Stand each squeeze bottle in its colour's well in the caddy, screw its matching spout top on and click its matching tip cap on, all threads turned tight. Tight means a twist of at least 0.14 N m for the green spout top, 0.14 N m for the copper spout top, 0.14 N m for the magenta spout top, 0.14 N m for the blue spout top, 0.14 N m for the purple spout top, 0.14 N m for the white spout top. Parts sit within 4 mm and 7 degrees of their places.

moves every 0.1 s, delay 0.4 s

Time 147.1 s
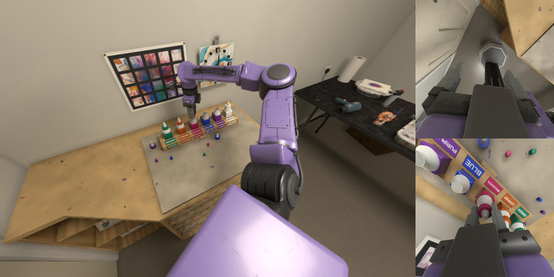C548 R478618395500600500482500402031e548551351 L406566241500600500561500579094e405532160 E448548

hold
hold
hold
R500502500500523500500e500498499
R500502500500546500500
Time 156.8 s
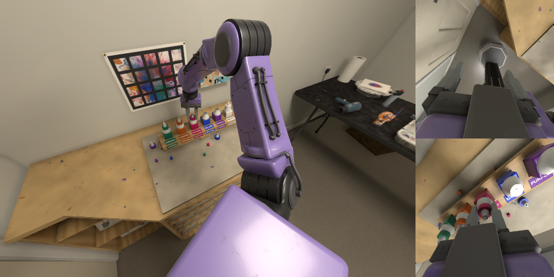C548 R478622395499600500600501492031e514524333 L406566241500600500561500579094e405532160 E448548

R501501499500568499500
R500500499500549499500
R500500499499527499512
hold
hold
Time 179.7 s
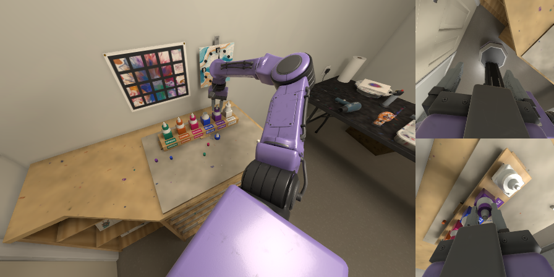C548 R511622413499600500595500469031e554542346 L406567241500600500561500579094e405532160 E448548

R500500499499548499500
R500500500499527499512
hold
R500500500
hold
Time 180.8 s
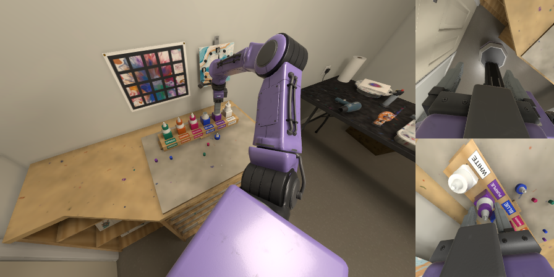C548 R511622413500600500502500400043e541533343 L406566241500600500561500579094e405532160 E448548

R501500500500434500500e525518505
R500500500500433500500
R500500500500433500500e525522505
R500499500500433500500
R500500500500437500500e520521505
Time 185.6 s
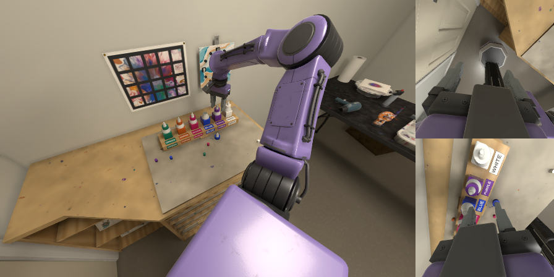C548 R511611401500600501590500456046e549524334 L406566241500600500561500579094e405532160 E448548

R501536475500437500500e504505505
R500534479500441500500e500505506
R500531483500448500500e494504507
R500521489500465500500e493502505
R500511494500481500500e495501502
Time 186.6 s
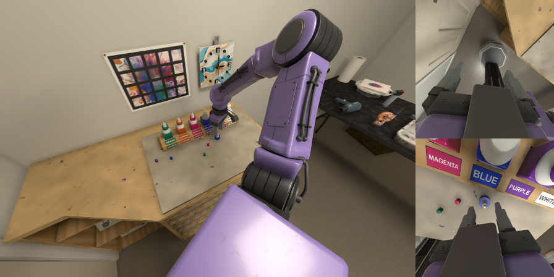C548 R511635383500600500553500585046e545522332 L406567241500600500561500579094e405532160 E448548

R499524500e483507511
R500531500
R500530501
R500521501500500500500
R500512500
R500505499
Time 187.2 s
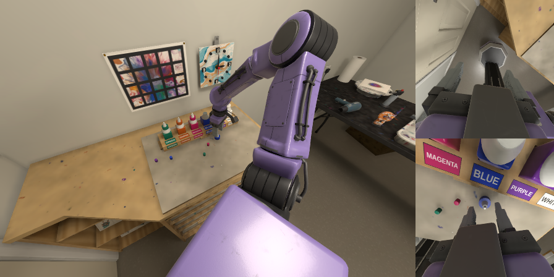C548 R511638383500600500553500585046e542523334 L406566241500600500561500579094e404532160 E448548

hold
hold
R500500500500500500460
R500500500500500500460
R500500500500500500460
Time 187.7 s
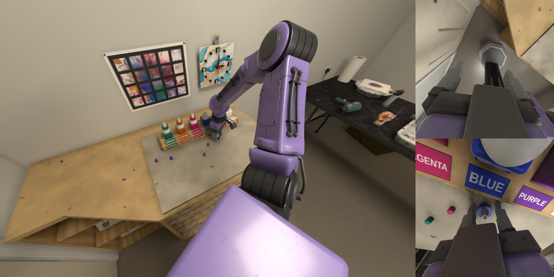C548 R511646383500600500553500585046e539526338 L406566241500600500561500579094e404532160 E448548

R500500500500500500490
R500500500500500500490
R500500500500500500490
hold
hold
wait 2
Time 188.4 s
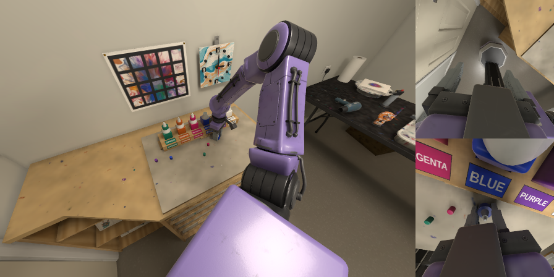C548 R511647383500600500553500585031e539526338 L406566241500600500561500579094e405532160 E448548

R500490500500496500500
R500480499500488500500
R500471497500472500500e507485484
R499466495500456500500e501481480
R498464495500443499500e494479477
R496463495500437499500e492479476
R494463498500434499500e490481477
R492463502499434500500e489484479
R489465507499433500500e486488484
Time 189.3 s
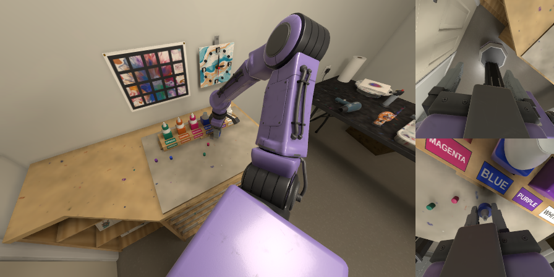C548 R511639382500600500530500595031e541523334 L406566241500600500561500579094e404532160 E448548

R487468512499433500500e490494491
R483473518500433500500e501502503
R482478524500433500500e513511515
R481485529500433500500
R481490532500433500500
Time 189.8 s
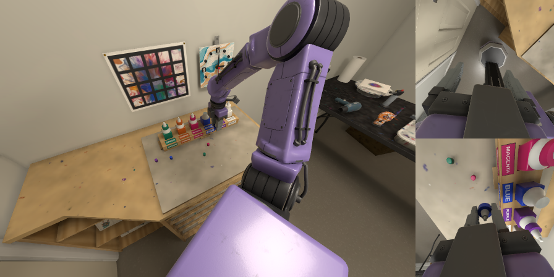C548 R509624382500600500443500582031e537515325 L406566241500600500561500579094e405532160 E448548

R481495533500434500500
R481498533500435501500
R483501530500442501500
R486502525500450501500
R491503518501464500500
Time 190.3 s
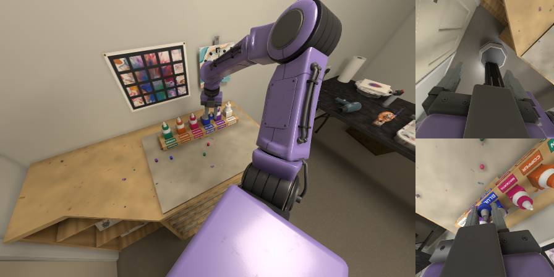C548 R501615392501600500400501501031e541519330 L406566241500600500561500579094e404532160 E448548

R494502511501477500500e503516511
R497501506
hold
R500499501500499500500
hold
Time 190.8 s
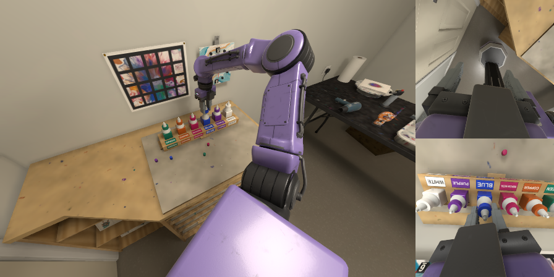C548 R495615403500600499429500429031e544532341 L406566241500600500561500579094e405532160 E448548

R500500499
hold
R500503499
R500506499e504505503
R500510499e506509505
R500513499e507510505
R500513500e505509505
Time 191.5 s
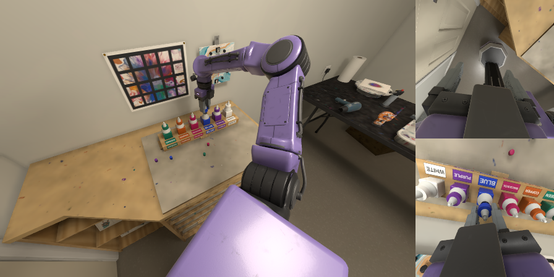C548 R494615405500600500437500423031e545534343 L406566241500600500561500579094e405532160 E448548

R500512500e502507504
R500508500
R500505500
hold
hold
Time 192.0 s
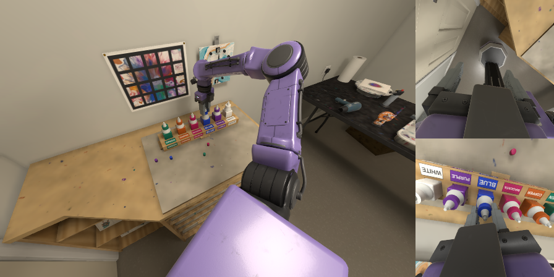C548 R494620404500600500437500423031e546537345 L406566241500600500561500579094e404532160 E448548

hold
R500503500500522501500
R500503500500545501500
R500503500500564500500
R500503500500571500500
R500503500500573500500
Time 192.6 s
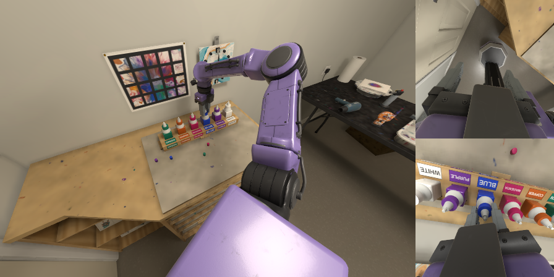C548 R494621405500600500437500423031e546538346 L406566241500600500561500579094e404532160 E448548

R500503499500574500500
R499503499500573500500
R499503499500573500500
R499503500499573500500
R499503500499574500500
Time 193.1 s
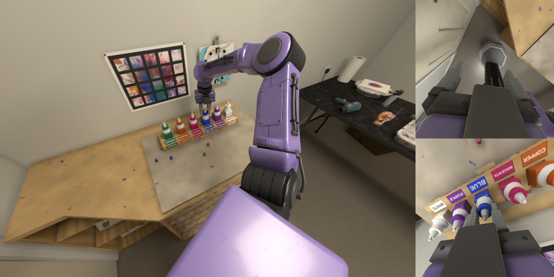C548 R494621405500600500401500490031e539532343 L406566241500600500561500579094e404532160 E448548

R499503500499574500500
R499503499500574500500
R499502500500573500500
R499502500500573500500
R499502500500573500500
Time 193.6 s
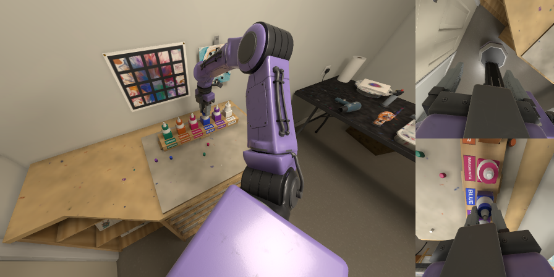C548 R494621405500600500440500580031e526526338 L406566241500600500561500579094e404532160 E448548

R499502500500574500500
R499502500500574500500
R499502500500573500500
R499502500500573500500e472507492
R499502500500573500500
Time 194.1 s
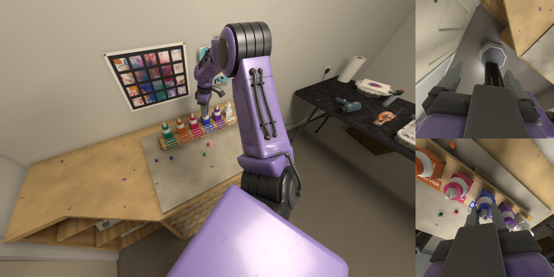C548 R494621405500600500537500593031e514525334 L406566241500600500561500579094e404532160 E448548

R499502500500574500500
R499502500500573500500
R499502500500573500500
R499502500500573500500e479510495
R499502500500574500500
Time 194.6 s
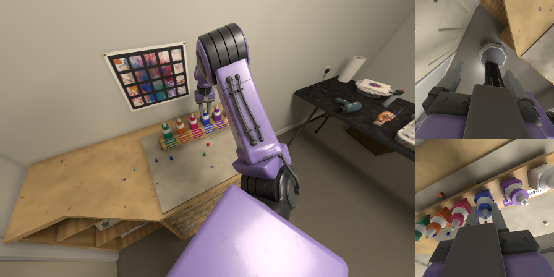C548 R494621405500600500599500516031e504527331 L406566241500600500561500579094e404532160 E448548

R499501500500574500500
R499501500500573500500
R499501500500569500500e485510496
R499501500500550500500
R499501500500529500512
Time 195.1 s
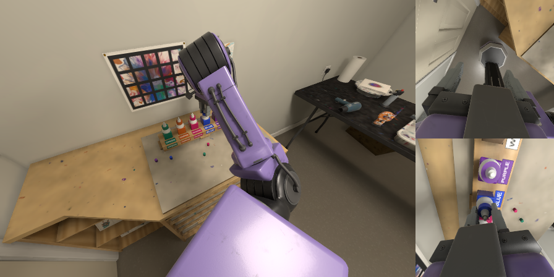C548 R494621405500600500565500424031e495530329 L406566241500600500561500579094e404532160 E448548

hold
hold
hold
hold
hold
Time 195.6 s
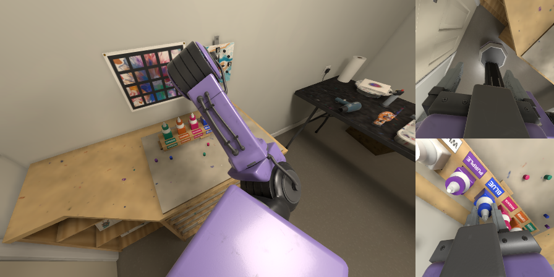C548 R494621405500600500487500401031e490533327 L406566241500600500561500579094e405532160 E448548

R500500499500477500500
R500500500500454500500
R500500500500436500500e511492503
R500500500500430500500
R500499500500429500500
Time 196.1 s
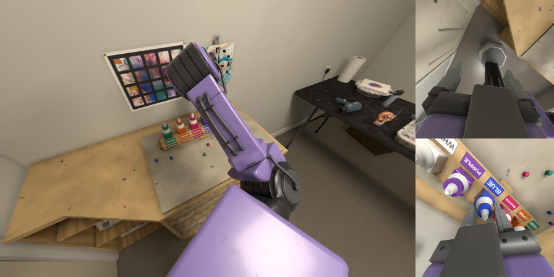C548 R494621405500600500485500401043e490534327 L406566241500600500561500579094e405532160 E448548

R500500500500428500500
R500499500500428500500e517492505
R500500500500428500500
R500500500500428500500
R500500500500429500500
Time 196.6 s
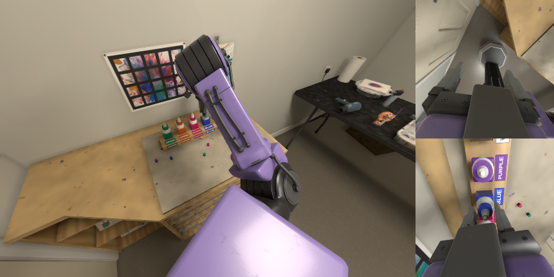C548 R494622404500600500567500425043e494531328 L406567241500600500561500579094e405532160 E448548

R501500500500429500500
R501499500500428500500e522495507
R500500500499428500500
R500500500500428500500
R499500500500428500500
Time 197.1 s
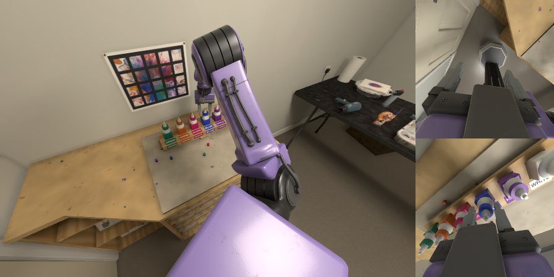C548 R494622404500600500598500518043e503527331 L406566241500600500561500579094e405532160 E448548

R500499500500429500500
R500499500500429500500
R500499500500429500500
R500500500500428500500
R500500500500428500500
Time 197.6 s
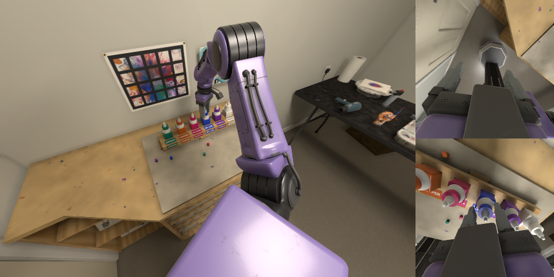C548 R494622404500600500536500593043e513525334 L406566241500600500561500579094e405532160 E448548

R500500500500428500500
R500500500500429500500
R500500500500429500500e528510509
R500500500500432500500
R500500500500451500500
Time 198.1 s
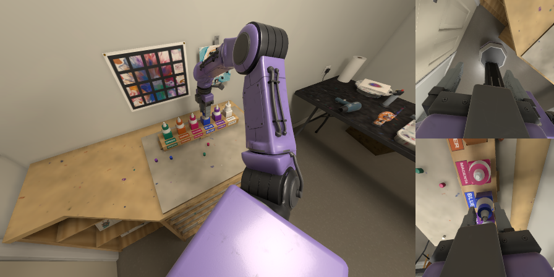C548 R494621404500600500440501580043e525526338 L406566241500600500561500579094e405532160 E448548

R500500500500473500500
hold
R500500500500498500460
R500500500500500500460
R500500500500500500462
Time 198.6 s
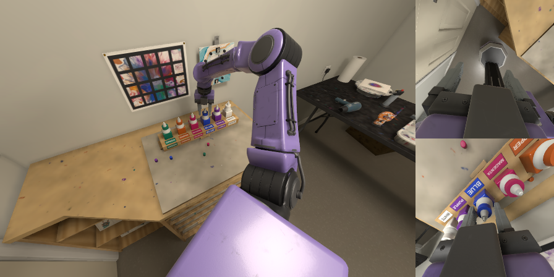C548 R494622404500600500400500507043e536530342 L406566241500600500561500579094e405532160 E448548

hold
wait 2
R500500500500522500500
R500500500500544500500
R500500500500561500500
R500500499500567500500
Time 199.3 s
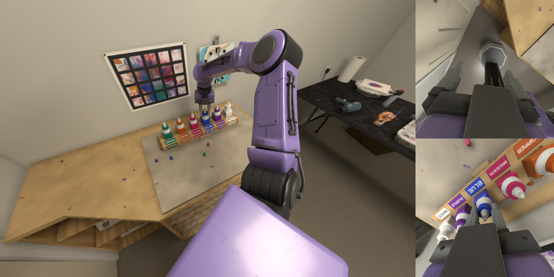C548 R494622404500600500400500498031e537531342 L406566241500600500561500579094e405532160 E448548

R500500499500568500500
R500500499500569500500
R499500499500569500500
R499500499499569499500
R499500499499569500500
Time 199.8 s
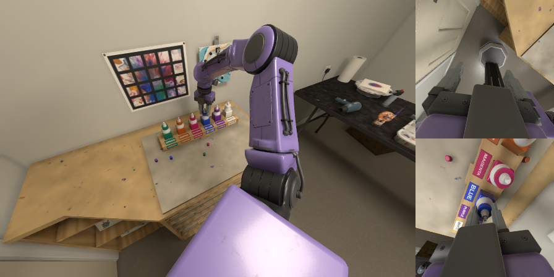C548 R494622405500600500414500552031e531528340 L406566241500600500561500579094e404532160 E448548

R500500499499569500500
R500501499499569500500
R500501499499568500500
R499501499499568500500e471505492
R499501499499568500500
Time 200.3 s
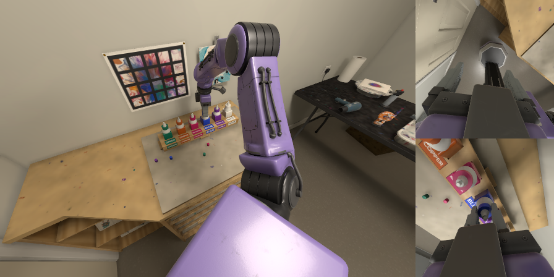C548 R494622404500600500495500600031e519525335 L406566241500600500561500579094e404532160 E448548

R499501499499569500500
R499501499499569500500
R499501499499569500500
R499501500500569501500
R499501500500569501500
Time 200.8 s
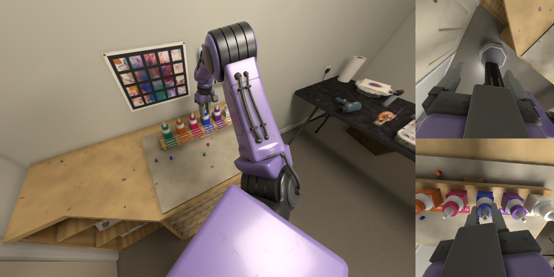C548 R494622404500600501580500560031e507526332 L406566241500600500561500579094e404532160 E448548

R499501500500569501500e481509495
R499500500500569500500
R499500500500569500500
R499501500500569500500
R500501500500569500500
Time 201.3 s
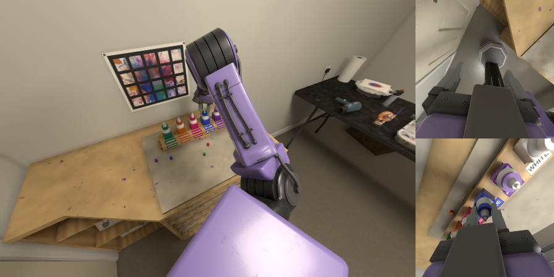C548 R494622404500600500594500467031e499529330 L406566241500600500561500579094e404532160 E448548

R500501500500569500500
R500500500500565500500e487509496
R500500500500547500500
R500500499500526500512
hold
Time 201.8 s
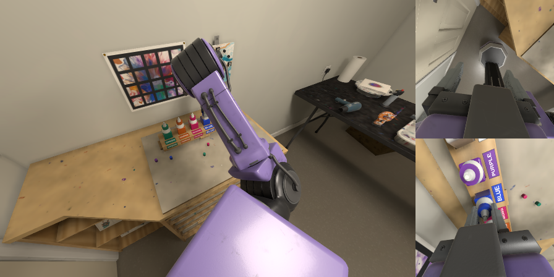C548 R494622404500600500525500403031e492532328 L406566241500600500561500579094e405532160 E448548

hold
hold
hold
hold
hold
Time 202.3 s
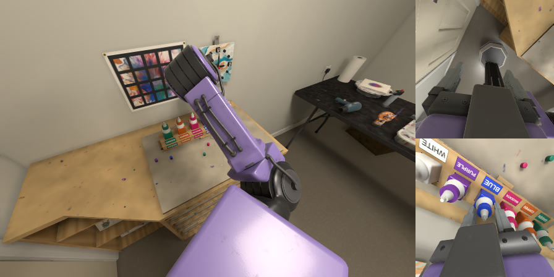C548 R494622404500600500465500406043e489535327 L406566241500600500561500579094e405532160 E448548

R500500500500479500500
R500500500500457500500
R500500500500439500500
R500500500500433500500e511492503
R500500500500432500500
R500499500500432500500
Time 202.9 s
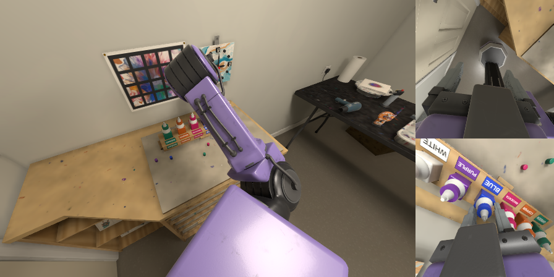C548 R494622404500600500475500403043e489534327 L406566241500600500561500579094e405532160 E448548

R499499500500432500500
R500500500500436500500e514493504
R500500500500453500500
hold
hold
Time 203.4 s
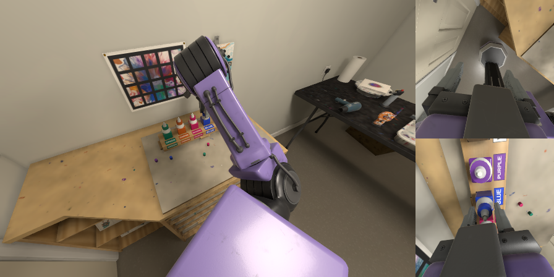C548 R494622404500600500563500422043e494531328 L406566241500600500561500579094e405532160 E448548

R500500500500498500460
R500500500500500500460
R500500500500500500460
hold
hold
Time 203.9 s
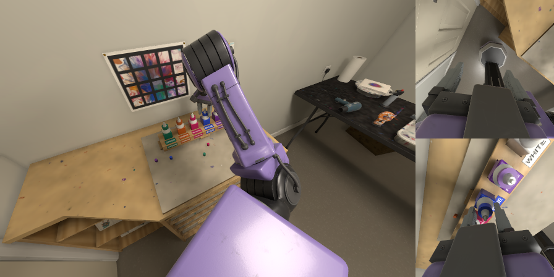C548 R494622404500600500593500463043e498529329 L406566241500600500561500579094e405532160 E448548

hold
R500500500500522500500
R500500500500543500500
R500500500500560500500
R500500500500565500500
R500500499500567500500e484510496
R500500499500567500500
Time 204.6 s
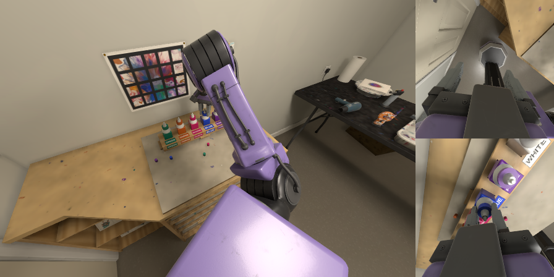C548 R494622404500600500591500459031e498529329 L406566241500600500561500579094e405532160 E448548

R500500499500568500500
R500500499500568500500
R500500499499568500500e488509498
R500500499499564500500
R500500499499546500500
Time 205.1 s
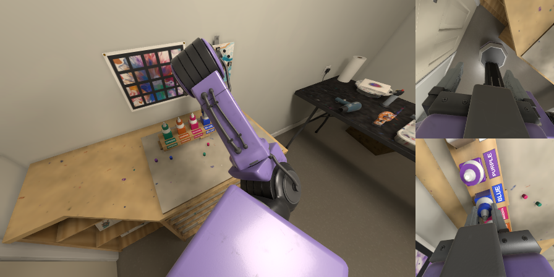C548 R494622404500600500535500406031e492532328 L406566241500600500561500579094e405532160 E448548

R499500498499526500500
hold
hold
hold
hold
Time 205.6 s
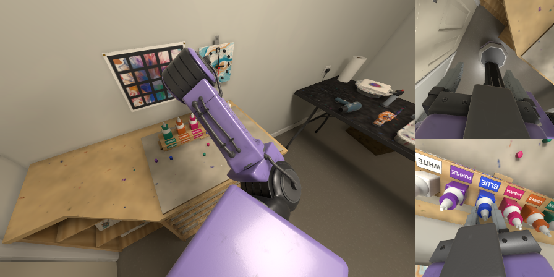C548 R494622405500600500441500420031e487536326 L406566241500600500561500579094e404532160 E448548

R499500498500501500514
hold
hold
hold
hold
